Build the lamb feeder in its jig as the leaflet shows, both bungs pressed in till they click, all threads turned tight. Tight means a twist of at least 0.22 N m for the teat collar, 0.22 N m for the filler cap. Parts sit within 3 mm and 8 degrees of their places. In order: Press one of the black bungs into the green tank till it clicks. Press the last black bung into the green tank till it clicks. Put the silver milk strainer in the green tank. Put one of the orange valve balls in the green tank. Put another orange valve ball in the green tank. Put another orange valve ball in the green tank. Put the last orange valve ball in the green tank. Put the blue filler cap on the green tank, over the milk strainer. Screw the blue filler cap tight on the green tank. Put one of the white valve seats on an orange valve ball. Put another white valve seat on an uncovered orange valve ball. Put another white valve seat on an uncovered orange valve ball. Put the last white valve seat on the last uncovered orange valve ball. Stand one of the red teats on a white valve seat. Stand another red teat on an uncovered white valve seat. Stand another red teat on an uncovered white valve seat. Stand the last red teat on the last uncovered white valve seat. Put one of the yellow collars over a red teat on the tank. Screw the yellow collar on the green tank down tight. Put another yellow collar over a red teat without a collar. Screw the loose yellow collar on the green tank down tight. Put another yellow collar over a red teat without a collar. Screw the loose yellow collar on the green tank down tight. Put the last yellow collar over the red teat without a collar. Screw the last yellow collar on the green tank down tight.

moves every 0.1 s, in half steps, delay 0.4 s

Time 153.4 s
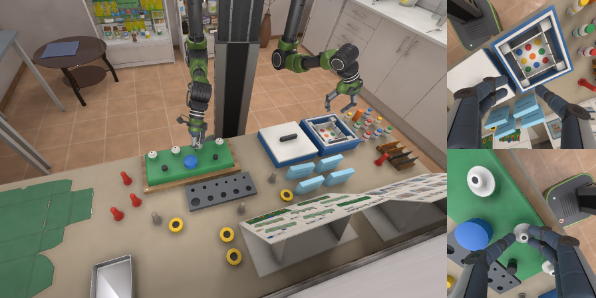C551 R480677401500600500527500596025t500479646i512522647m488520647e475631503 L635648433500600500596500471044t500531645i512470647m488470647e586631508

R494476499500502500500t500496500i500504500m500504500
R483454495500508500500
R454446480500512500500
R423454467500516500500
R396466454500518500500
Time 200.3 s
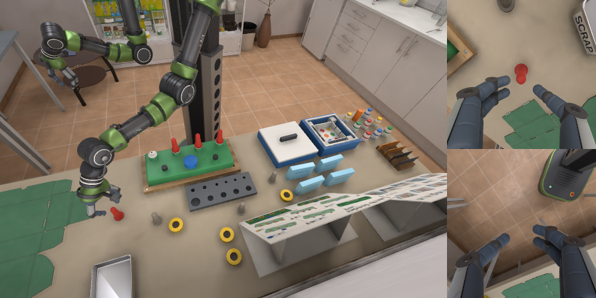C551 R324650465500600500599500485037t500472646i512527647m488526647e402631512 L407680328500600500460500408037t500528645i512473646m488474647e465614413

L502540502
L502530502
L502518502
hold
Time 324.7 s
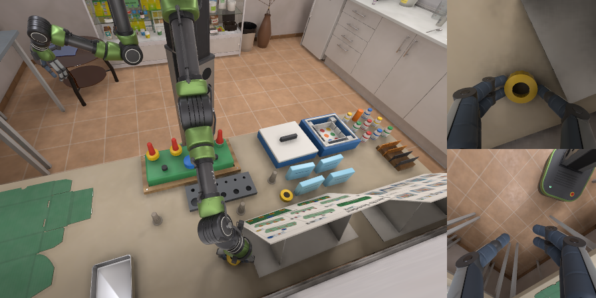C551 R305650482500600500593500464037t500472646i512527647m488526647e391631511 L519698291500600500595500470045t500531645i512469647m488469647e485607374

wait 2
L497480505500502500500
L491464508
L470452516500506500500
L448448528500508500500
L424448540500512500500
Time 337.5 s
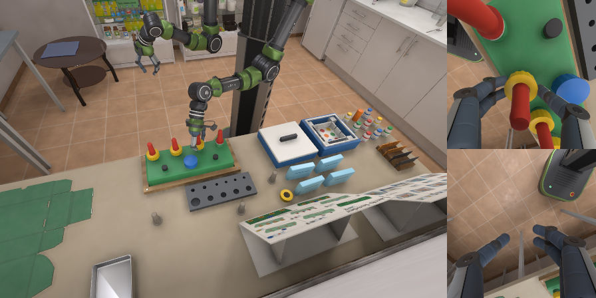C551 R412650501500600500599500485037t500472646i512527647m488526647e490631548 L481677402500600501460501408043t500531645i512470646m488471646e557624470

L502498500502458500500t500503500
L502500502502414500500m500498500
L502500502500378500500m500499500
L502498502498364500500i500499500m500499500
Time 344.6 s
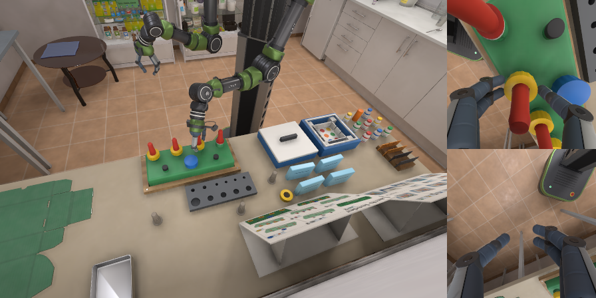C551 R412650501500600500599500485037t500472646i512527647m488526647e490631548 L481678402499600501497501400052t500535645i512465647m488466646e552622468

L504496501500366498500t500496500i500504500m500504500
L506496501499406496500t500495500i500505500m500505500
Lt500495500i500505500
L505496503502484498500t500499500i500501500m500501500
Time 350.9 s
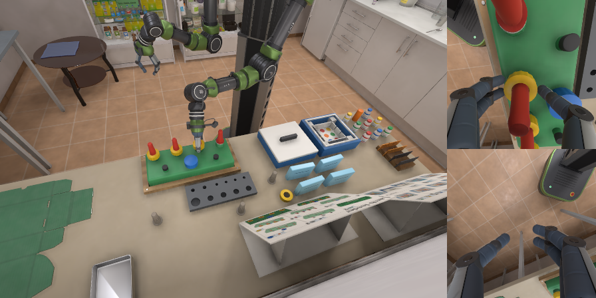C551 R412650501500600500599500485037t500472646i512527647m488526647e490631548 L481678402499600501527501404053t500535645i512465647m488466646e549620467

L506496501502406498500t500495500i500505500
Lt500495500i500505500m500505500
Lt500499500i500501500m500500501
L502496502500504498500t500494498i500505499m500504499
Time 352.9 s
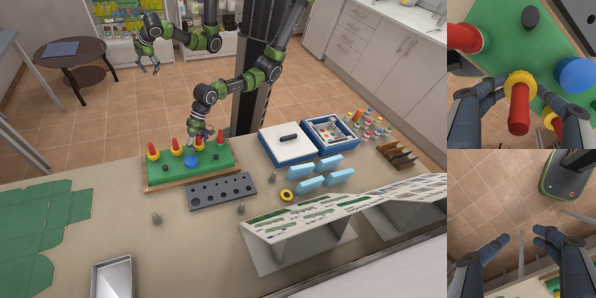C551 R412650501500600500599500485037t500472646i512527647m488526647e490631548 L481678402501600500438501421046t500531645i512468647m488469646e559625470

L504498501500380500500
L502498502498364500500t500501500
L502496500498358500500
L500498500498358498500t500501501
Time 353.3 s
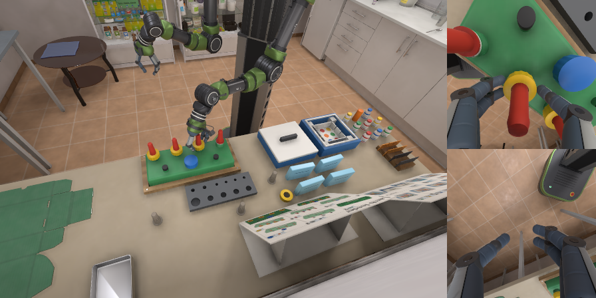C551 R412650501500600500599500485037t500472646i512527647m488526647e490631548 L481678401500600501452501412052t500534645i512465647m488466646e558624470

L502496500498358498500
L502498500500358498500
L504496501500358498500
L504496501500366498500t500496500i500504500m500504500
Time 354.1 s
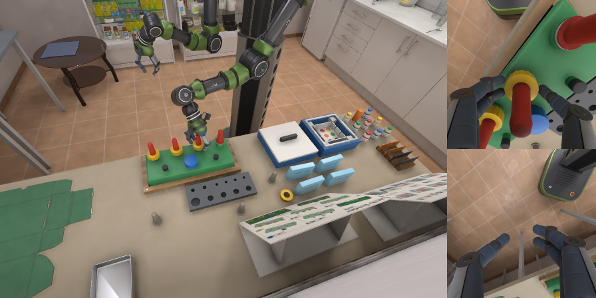C551 R412650501500600500599500485037t500472646i512527647m488526647e490631548 L481679402499600499588501452052t500535646i512466647m488466646e537612459

L502498502t500485496i500510498m500509498
L502498502t500482495i500513497m500512497
Lt500484495i500513497m500512497
Lt500483495i500515496m500514497
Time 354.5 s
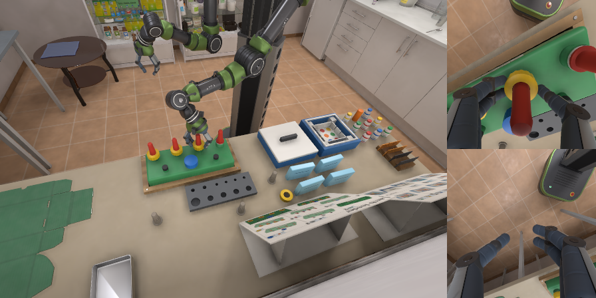C551 R412650501500600500599500485037t500472646i512527647m488526647e490631548 L481678402500600499596499472046t500532646i512468647m488469646e534608456

Li500514497
Lt500484496m500513498
hold
L502496502500508500500
L502498502500544502500m500512497
L500498502500586502500t500485496i500513497
L500498500500618500500m500511497
L502498500498632500500i500512497
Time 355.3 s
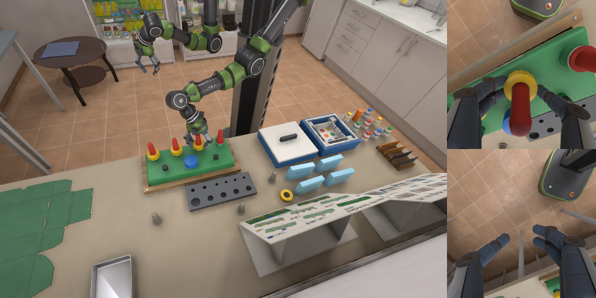C551 R412650501500600500599500485037t500472646i512527647m488526647e490631548 L481678402500600500596500472044t500531645i512469646m488471646e534608456

L502498500498638500500
L502498500498638500500
L504498499498638500500
L504498499498638500500
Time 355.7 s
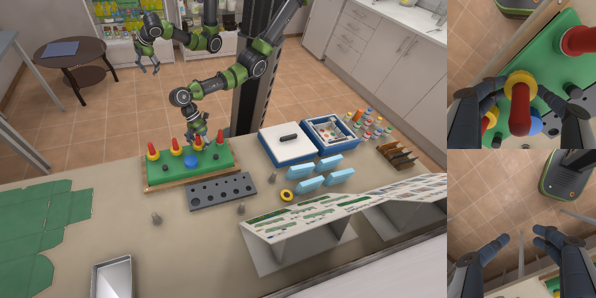C551 R412650501500600500599500485037t500472646i512527647m488526647e490631548 L481679402499600501573501432044t500531645i512469646m488471646e541615462

L504498499498638502500
L502498500498632502500t500489497i500510498m500509498
L502496500499596504500t500496499i500503499m500503499
L502496498499556504500t500501500i500499500m500499500
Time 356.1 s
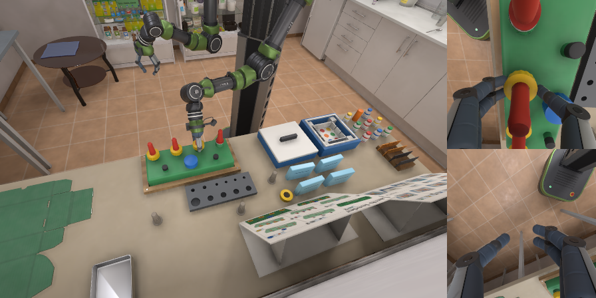C551 R412650501500600500599500485037t500472646i512527647m488526647e490631548 L481679402500600501504501400044t500530645i512469646m488470646e553622468

L502496498498524502500t500502500i500498500m500498500
L502498500500502502500t500503500i500497500m500497500
L504498501500458500500t500503500
L504500501502412500500
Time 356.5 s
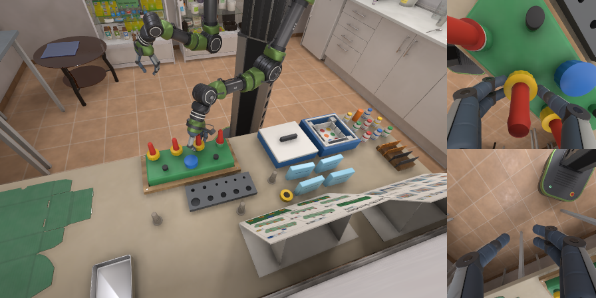C551 R412650501500600500599500485037t500472646i512527647m488526647e490631548 L481679402501600500441501420045t500531645i512468646m488469646e559625470

L504500501500378500500m500499500
L502498500498364500500t500501500
L502496498498360500500t500501500
L502496500498358500500
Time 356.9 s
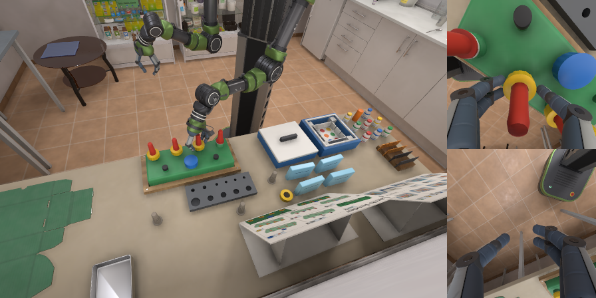C551 R412650501500600500599500485037t500472646i512527647m488526647e490631548 L481679402500600500445500416051t500534645i512465647m488466646e558624470

L502498500498358498500t500501501
L502498502500358498500
L504498501500358498500
L504496501502366498500t500496500i500504500m500504500
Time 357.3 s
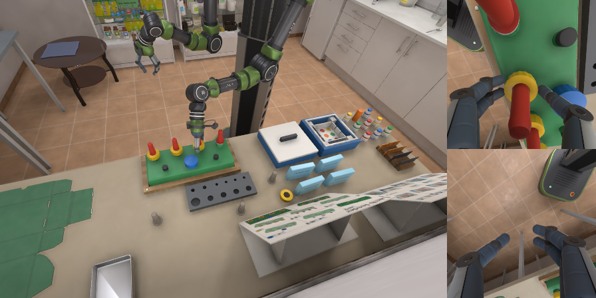C551 R412650501500600500599500485037t500472646i512527647m488526647e490631548 L481679402499600501517501401053t500535645i512465647m488466646e549620467

L506496501501406496500t500495500i500505500m500505500
Lt500495500i500505500
Lt500499500i500501500m500500501
L502498502500504500500t500493498i500504499m500504499
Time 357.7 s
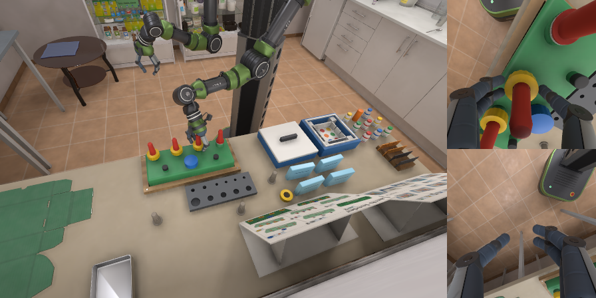C551 R412650501500600500599500485037t500472646i512527647m488526647e490631548 L481679402498600499583501444054t500536646i512465647m488466646e538612459

L502498502500544500500t500487496i500510498m500510498
L500498502500586502500t500482495i500514497m500513497
L500498502500620500500
L502498502500634500500t500483495i500515497m500513497
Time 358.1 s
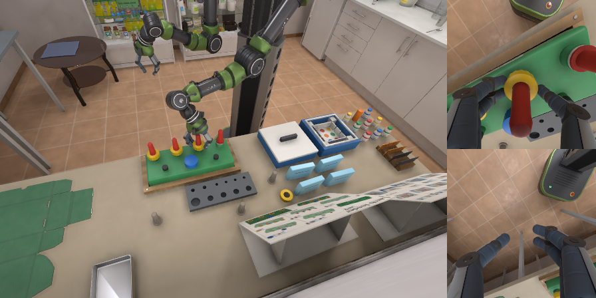C551 R412650501500600500599500485037t500472646i512527647m488526647e490631548 L481679402500600500596500472047t500533646i512468647m488469647e534608456

L502498500498638500500i500514497
L502498500498638500500t500484496
L502498500498640500500
L502498500498640500500
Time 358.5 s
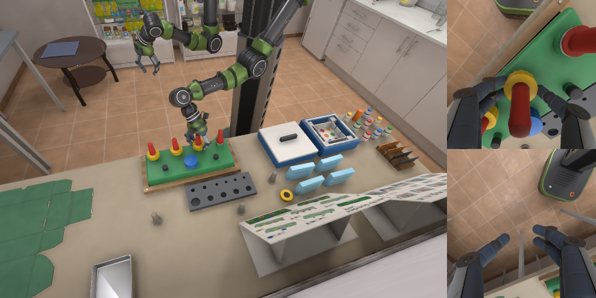C551 R412650501500600500599500485037t500472646i512527647m488526647e490631548 L481679402499600501573501432044t500531645i512469646m488470646e542615462

L502498500498640502500
L502498500498632502500t500488497i500510498m500509498
L504496499497596505500t500496499i500503499m500503499
L504496497497556505500t500501500i500499500m500499500
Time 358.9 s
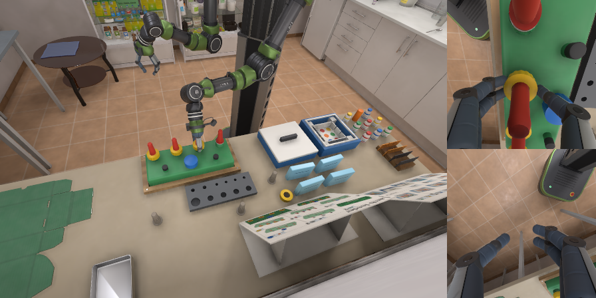C551 R412650501500600500599500485037t500472646i512527647m488526647e490631548 L481679402500600501504501400044t500530645i512469646m488470646e552622468

Lt500502500i500498500m500498500
L502498500500502502500t500503500i500497500m500497500
L504498499502458500500t500503500
L504500501502414500500
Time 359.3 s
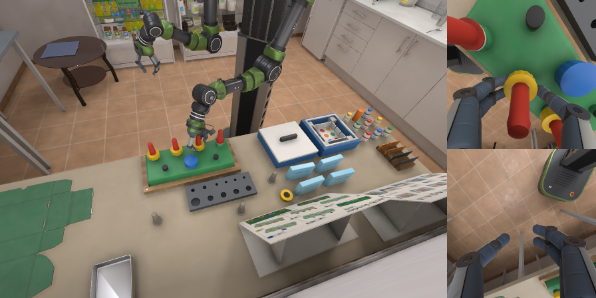C551 R412650501500600500599500485037t500472646i512527647m488526647e490631548 L481679402501600500441501419045t500531645i512468646m488469646e559625470

L502498500500380500500m500499500
L500498500498364500500t500501500
L500496498496360501500m500499500
L502496500498358498500t500501501
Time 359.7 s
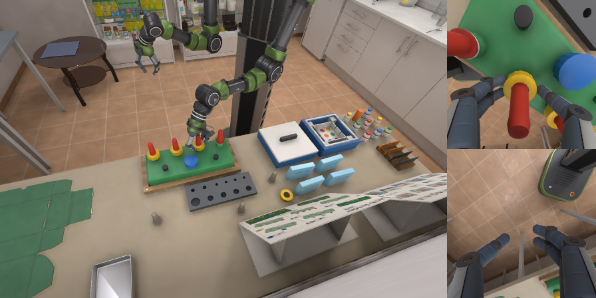C551 R412650501500600500599500485037t500472646i512527647m488526647e490631548 L481679402500600501445501416051t500534645i512465647m488466646e558624470

L504496499498358498500
L504496501500358498500
L504498501500358498500
L504498501502366498500t500496500i500504500m500504500
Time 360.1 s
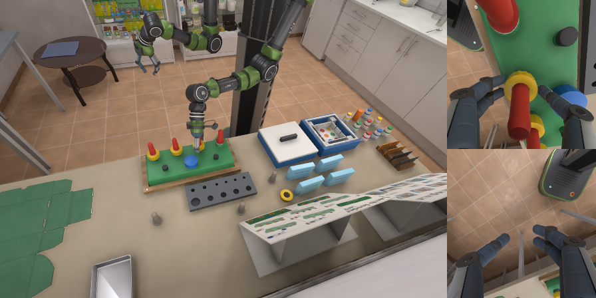C551 R412650501500600500599500485037t500472646i512527647m488526647e490631548 L481679402499600501517501401053t500535645i512465647m488466646e549620467

L504496501501406496500t500495500i500505500m500505500
Lt500495500i500505500
Lt500499500i500501500m500501500
Lt500493498i500504499m500504499
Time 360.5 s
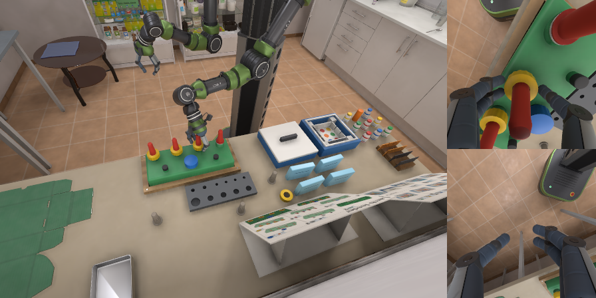C551 R412650501500600500599500485037t500472646i512527647m488526647e490631548 L481679402498600499583501444053t500536646i512465647m488465646e537612459

Lt500486496i500510498m500509498
Lt500482495i500513497m500512497
Li500513497m500512497
Lt500483495i500515497m500513497
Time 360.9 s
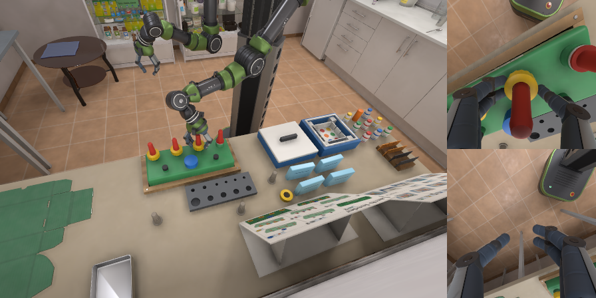C551 R412650501500600500599500485037t500472646i512527647m488526647e490631548 L481679402500600500596500472047t500533646i512468647m488469646e534608456

hold
Li500514497
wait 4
L500496502498544502500
L500496500500588502500t500484496i500513497m500512498
L502496500498622500500
L502496500498634500500
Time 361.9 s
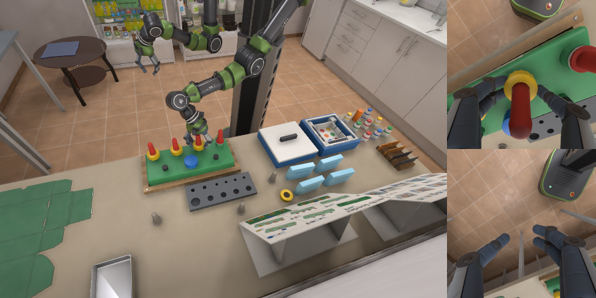C551 R412650501500600500599500485037t500472646i512527647m488526647e490631548 L481679402500600500596500472044t500530645i512469646m488470646e534608455

L504496501498638500500
L504496499498638500500t500485496
L504496499498638500500
L502496500498638500500
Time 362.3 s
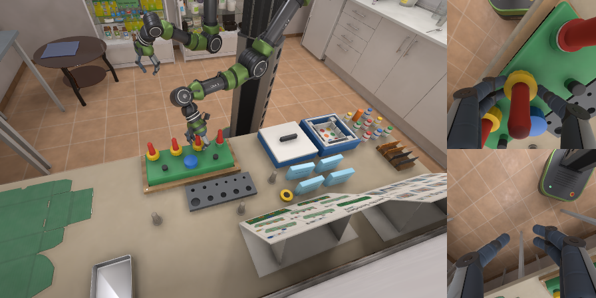C551 R412650501500600500599500485037t500472646i512527647m488526647e490631548 L481679402499600501566501425044t500530645i512469646m488470646e541615462

L502496500498640502500m500512497
L502496500498632502500t500489498i500509498m500509498
L502496498497596505500t500496499i500503499m500503499
L502496498497556505500t500501500i500499500m500499500
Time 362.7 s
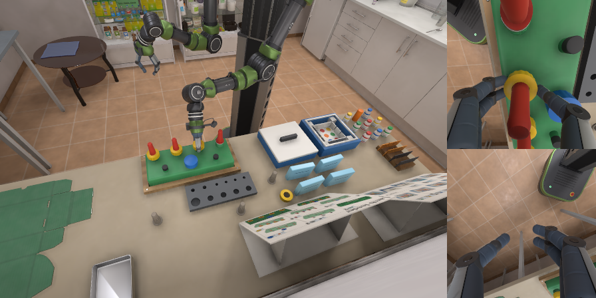C551 R412650501500600500599500485037t500472646i512527647m488526647e490631548 L481679402501600501494501400044t500530645i512469646m488470646e553622468

Lt500502500i500498500m500498500
L502496500500500502500t500503500i500497500m500497500
L504498501502458500500t500503500
L504500501502414500500
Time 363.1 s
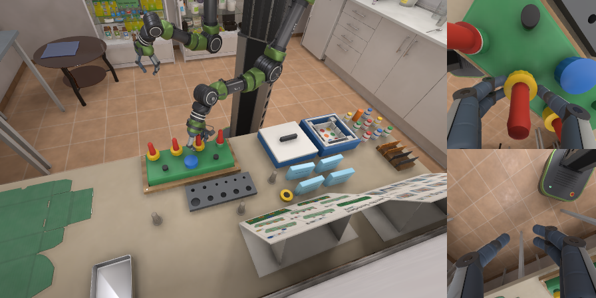C551 R412650501500600500599500485037t500472646i512527647m488526647e490631548 L481679402500600500438500421046t500531645i512468647m488469647e559625470

L504500501500380500500m500499500
L502498500498364500500t500501500
L500496500498360500500t500501500
L502496500498358498500
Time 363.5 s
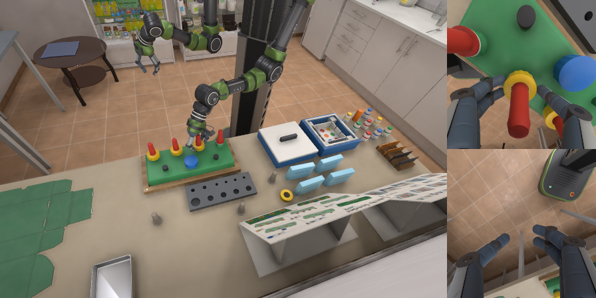C551 R412650501500600500599500485037t500472646i512527647m488526647e490631548 L481679402500600501452501412052t500534645i512465647m488466647e558624470

L502498500500358498500
L504498499500358498500t500501501
L504496501500358498500
L504496501500366498500t500496500i500504500m500504500
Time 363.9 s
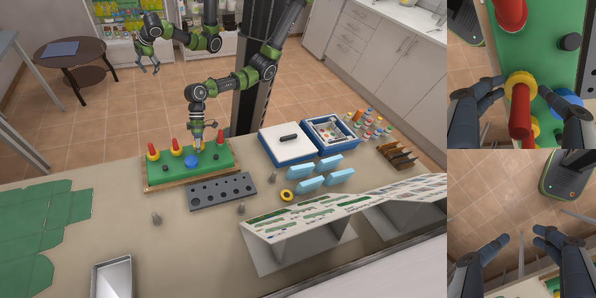C551 R412650501500600500599500485037t500472646i512527647m488526647e490631548 L481679402499600501527501404053t500535645i512465647m488466647e549620467

L504496501499406496500t500495500i500505500m500505500
Lt500495500i500505500m500505500
Lt500499500i500501500m500501500
L503496504502504500500t500491498i500506499m500506499
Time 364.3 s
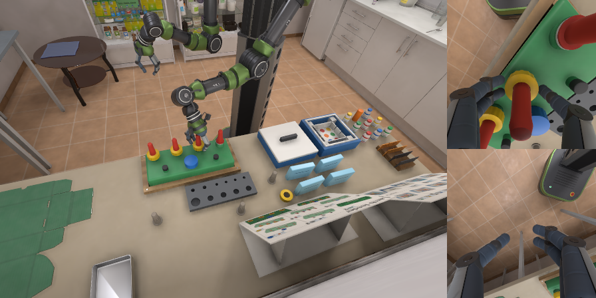C551 R412650501500600500599500485037t500472646i512527647m488526647e490631548 L481679402499600499588501452053t500535646i512465647m488466647e537612459

L502498502502544502500t500481495i500513497m500513497
L502498502502586502500t500477492i500517495m500517495
L502498502500620500500t500480494i500515496m500515496
L502498502498634500500i500516496m500515496
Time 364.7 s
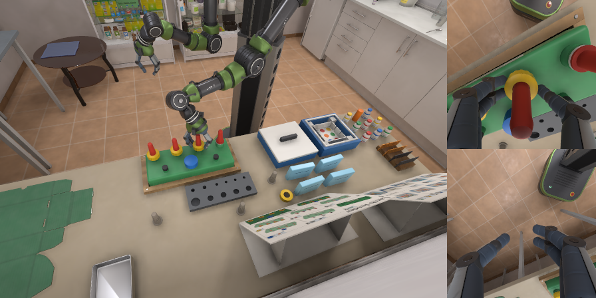C551 R412650501500600500599500485037t500472646i512527647m488526647e490631548 L481679401500600499596499471047t500533646i512468647m488470647e534608456

L502498502498638500500t500482496i500515497
L502496500498638500500t500483496m500514497
L502496500498638500500t500484496i500514497m500513497
L502498500498640502500i500513497
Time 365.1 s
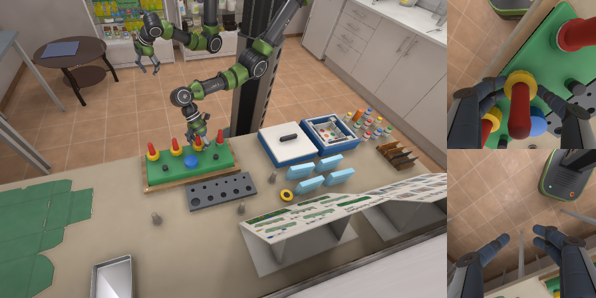C551 R412650501500600500599500485037t500472646i512527647m488526647e490631548 L481679402500600501566501425043t500530645i512469646m488471646e542615462

L502496500498640502500t500485496m500512497
L502496500498632502500t500488497i500510498m500509498
L504496497496596503500t500496499i500503499m500503499
L502496498497556505500t500501500i500499500m500499500
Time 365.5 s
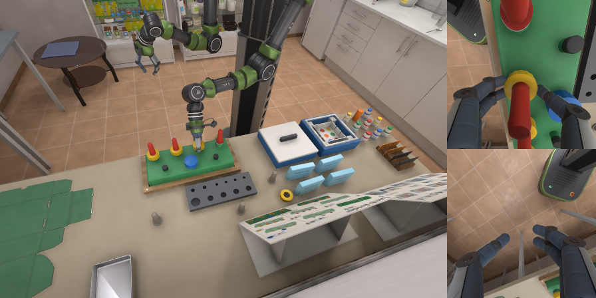C551 R412650501500600500599500485037t500472646i512527647m488526647e490631548 L481679402501600501494501400044t500531645i512469647m488471646e552622468

L502496498499524504500t500502500i500498500m500498500
L502496500500502502500t500503500i500497500m500497500
L504498499500462500500t500503500
L504498499500420500500
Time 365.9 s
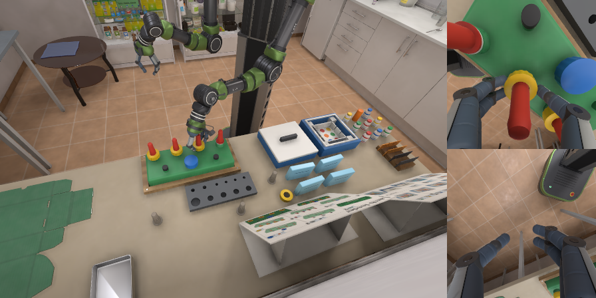C551 R412650501500600500599500485037t500472646i512527647m488526647e490631548 L481679402501600500439500421046t500531645i512468647m488469646e559625470

L502500502500388500500m500499500
L502498502500372500500t500501500m500499500
L500496500498368500500
L502496500498368500500
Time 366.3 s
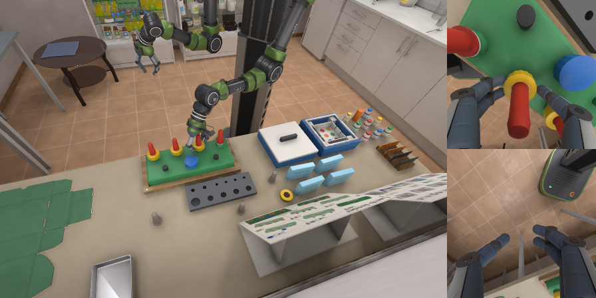C551 R412650501500600500599500485037t500472646i512527647m488526647e490631548 L481679401500600501451501413052t500534645i512465647m488466647e558624470

L502498500498368498500
L502498500500368498500
L502498500500368498500t500501501
L504496501500376498500t500496501i500504500m500504500
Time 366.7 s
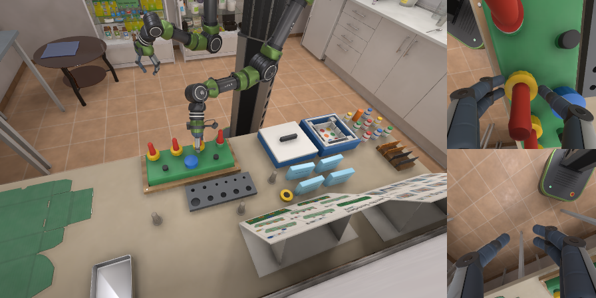C551 R412650501500600500599500485037t500472646i512527647m488526647e490631548 L481679402499600501521501402053t500535645i512465647m488466646e550621467

L504496501500412498500i500505500m500505500
Lt500495500i500505500m500505500
Lt500497499i500501500m500501500
Lt500489497i500507498m500507498
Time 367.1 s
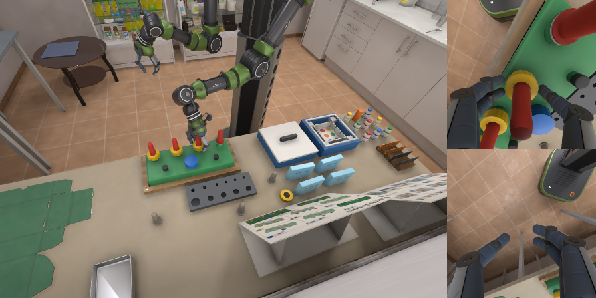C551 R412650501500600500599500485037t500472646i512527647m488526647e490631548 L481679402499600500582501442052t500535646i512465647m488466647e539613460

Lt500481494i500514497m500513497
Lt500479493i500516496m500515496
Lt500479494i500517496m500516496
Lt500481494
